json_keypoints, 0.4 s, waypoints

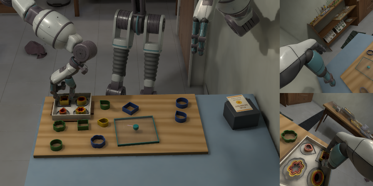R 608 -160 836, -2 2 -100, 31 -95 -3, 20, tips 21 29 154, 23 84 155, 9 55 81. L 714 441 1279, 0 0 -100, -100 0 0, 119, tips 21 13 152, 30 -130 154, 6 -130 154. Base. Camera 2160 613 2077, -79 -21 -58, -27 96 1
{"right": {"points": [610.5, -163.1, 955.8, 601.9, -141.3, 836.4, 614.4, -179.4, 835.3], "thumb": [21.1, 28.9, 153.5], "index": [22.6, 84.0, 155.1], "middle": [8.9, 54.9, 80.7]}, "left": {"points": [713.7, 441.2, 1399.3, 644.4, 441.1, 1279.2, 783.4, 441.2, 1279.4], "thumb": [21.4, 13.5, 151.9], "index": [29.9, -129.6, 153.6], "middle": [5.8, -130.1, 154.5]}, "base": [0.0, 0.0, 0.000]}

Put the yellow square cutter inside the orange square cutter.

{"right": {"points": [610.6, -163.2, 956.0, 601.6, -140.2, 836.6, 614.8, -180.6, 835.4], "thumb": [21.3, 26.7, 153.7], "index": [22.6, 84.8, 155.0], "middle": [8.9, 54.4, 81.4]}, "left": {"points": [713.9, 441.1, 1399.2, 644.6, 441.0, 1279.1, 783.6, 441.1, 1279.3]}, "base": [0.1, 0.0, 0.000]}
